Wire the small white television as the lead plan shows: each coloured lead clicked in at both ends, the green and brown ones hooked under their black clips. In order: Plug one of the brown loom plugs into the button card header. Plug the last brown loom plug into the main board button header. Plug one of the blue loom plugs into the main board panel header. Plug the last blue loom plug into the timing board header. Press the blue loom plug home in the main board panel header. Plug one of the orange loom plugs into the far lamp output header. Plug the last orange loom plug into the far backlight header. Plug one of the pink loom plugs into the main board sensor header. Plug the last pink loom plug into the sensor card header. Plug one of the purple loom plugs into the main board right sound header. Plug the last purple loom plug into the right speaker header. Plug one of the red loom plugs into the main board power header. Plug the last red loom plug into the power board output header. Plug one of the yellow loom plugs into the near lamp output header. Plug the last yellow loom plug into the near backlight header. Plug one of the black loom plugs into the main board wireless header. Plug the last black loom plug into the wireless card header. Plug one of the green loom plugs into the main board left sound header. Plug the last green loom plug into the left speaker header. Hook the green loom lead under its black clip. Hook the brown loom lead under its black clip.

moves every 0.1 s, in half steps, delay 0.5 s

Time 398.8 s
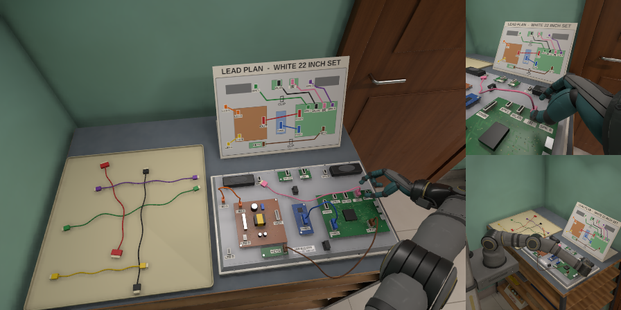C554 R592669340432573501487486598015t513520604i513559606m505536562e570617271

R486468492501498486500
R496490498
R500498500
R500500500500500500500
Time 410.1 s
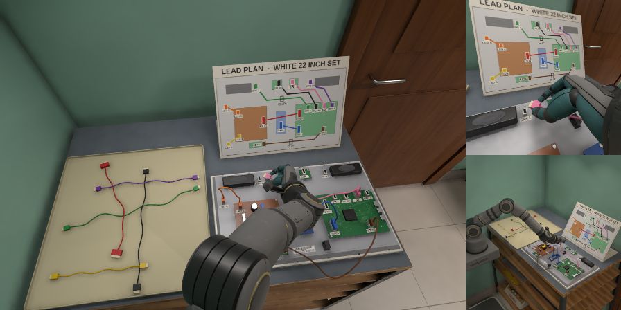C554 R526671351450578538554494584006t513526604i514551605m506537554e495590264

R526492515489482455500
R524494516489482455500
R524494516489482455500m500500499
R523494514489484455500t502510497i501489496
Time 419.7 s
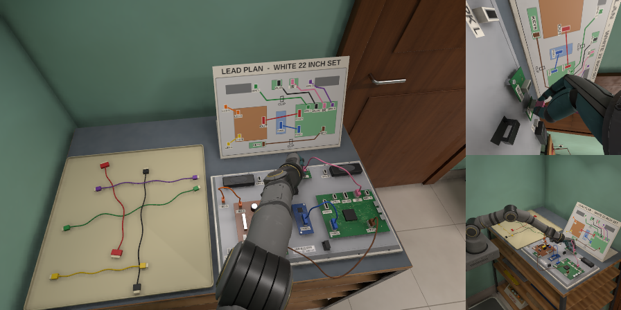C554 R551677360561578515500481598004t512528603i513552605m506538552e505599265

Rt502507498i501492498
Rt500499500i500501500
hold
Rt501498500i500501500
Rt501498500i500502500
Rt501495500i500505500m500500501
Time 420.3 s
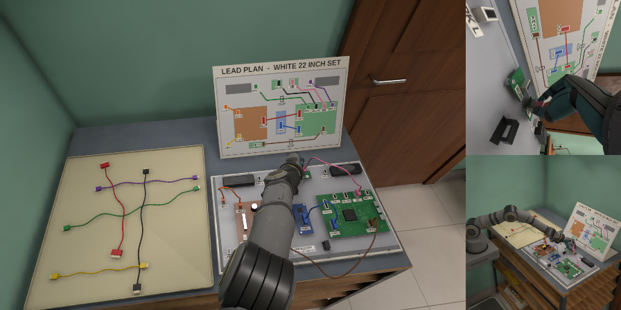C554 R551677360561578515500481598004t512527604i513552605m506538552e505599265

Rt500495500i500505499m500499505
Ri500503500m500498506
Rt500498501m500499506
Rm500500505
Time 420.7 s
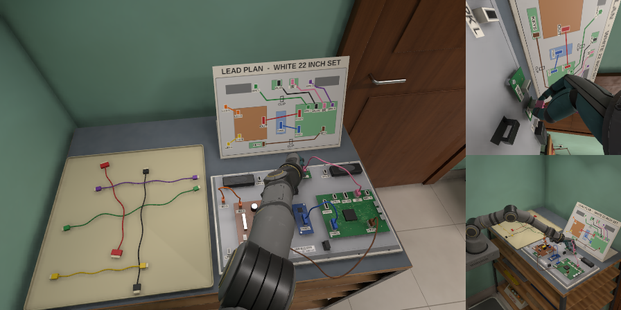C554 R551677360561578515500481598008t512525604i513554606m506538552e505599265

Rm500501504
Rm500500502
Rm499500501
hold
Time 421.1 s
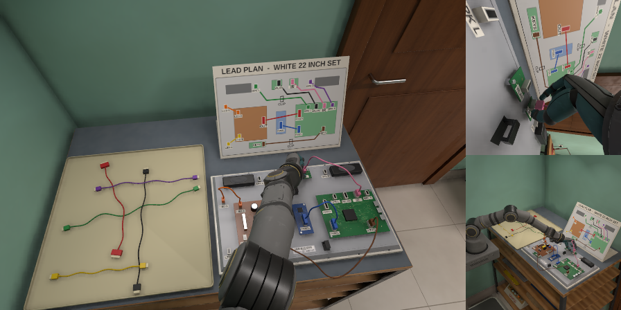C554 R551677360561578515500481598014t512521604i513559605m506536556e505600265

Rm500500501
hold
R497494499
R492486498
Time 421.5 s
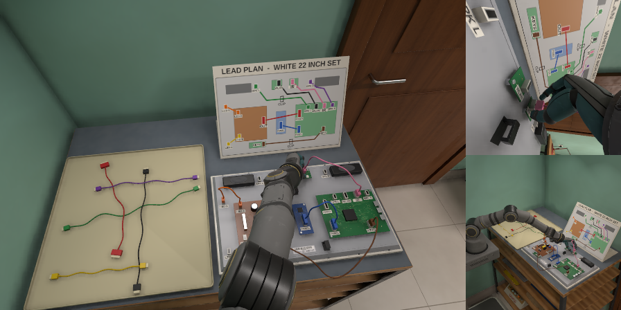C554 R551677360561578515500481598015t512520605i513559606m505536562e505600265

R486474497
R482462494
R481448495
R480434494
R478426495
R477420493
R480434494e472458482
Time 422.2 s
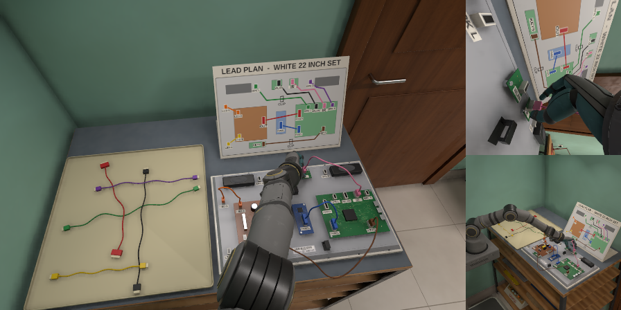C554 R550675360561578515500481598015t512520605i513559606m506536562e504598265

R488458496
hold
hold
hold
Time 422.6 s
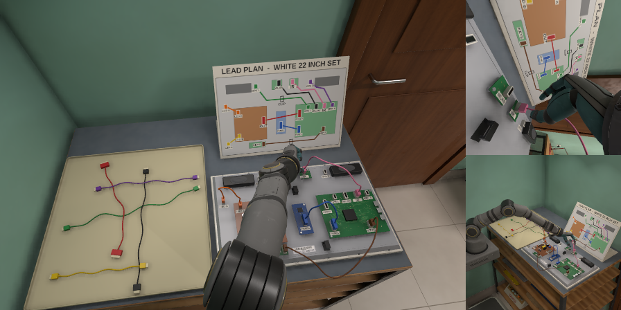C554 R547665359561577515500481598015t512520605i513559606m506536562e500590263

hold
hold
hold
hold
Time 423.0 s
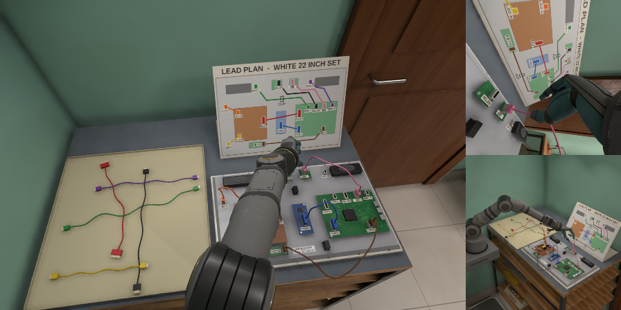C554 R545657358561577515500481598015t512520605i513559606m506536562e496585261

hold
R500462500
R500424500
R500392500
R500390500
R500420500
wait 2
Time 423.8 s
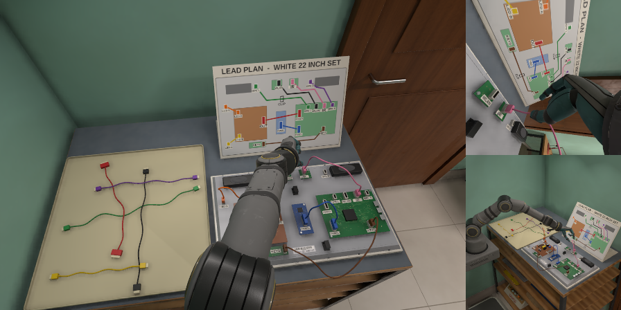C554 R545656358561578515500481598015t512520605i513559606m506536562e496585260

hold
hold
hold
hold
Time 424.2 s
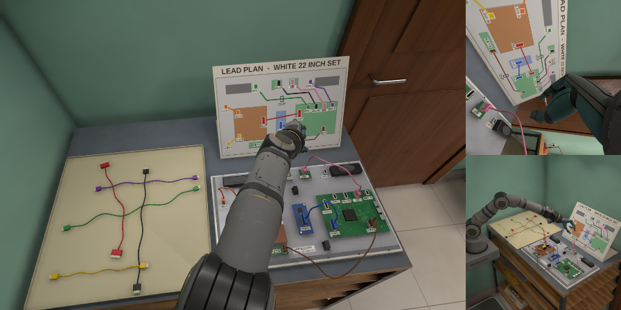C554 R544638358561578515500481598015t512520605i513559606m506536562e496578255

R502500499
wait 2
R501500502
R494498506503498501500
R485494514506496501500
R470490523510492501500e493500504
R454486535513488502500
R436484544517482504500
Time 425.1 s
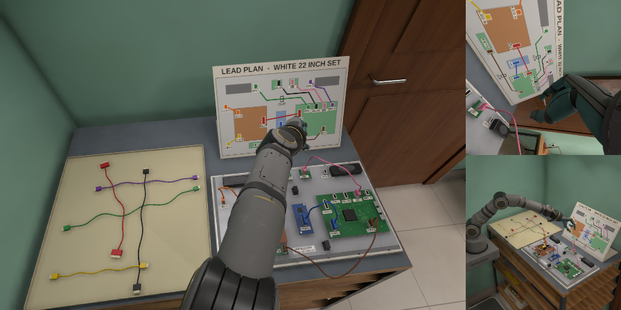C554 R545638358561577515500481598015t512520605i513559606m506536562e496578255

R416482551518478506500
R395484555518472510500
R376488555514468515500e472504512
R357494550509462518500e471504513
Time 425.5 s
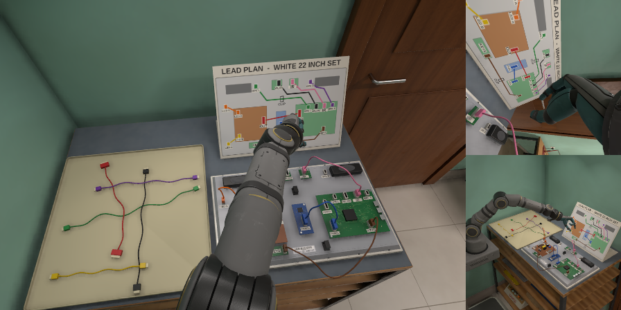C554 R542637361561577519497478597015t512520605i513559606m506536562e495578255

R344504540504460521500e464502515
R333514525495460522500e459504513
R329526509484462524500e455506511
R333538492473466521500e452506510
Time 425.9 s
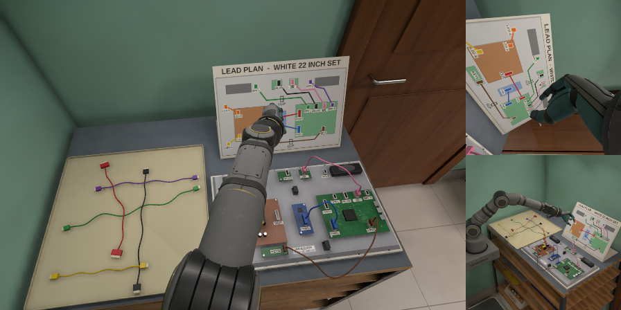C554 R528634370554577534486468594015t512520605i513559606m506536562e492579257

R346548475466474516500e451506509
R363552464460484511500e450504507
R386552455458494505500e451504504
R409548451459504495500e450504503
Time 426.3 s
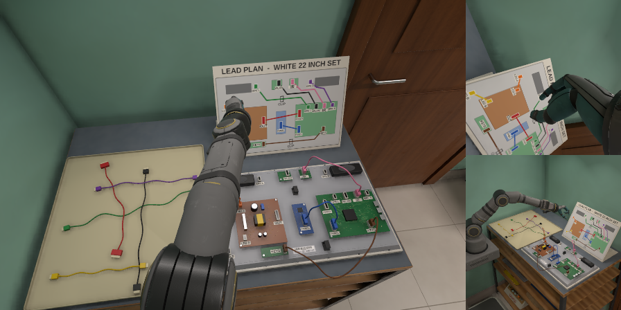C554 R501635377536581546469464588015t512520605i513559606m506536562e486579259

R435540451465514484500e448506499
R457528456471522476500e449506496
R479514466483528468500e449506496
R496498474493532462500e449504494
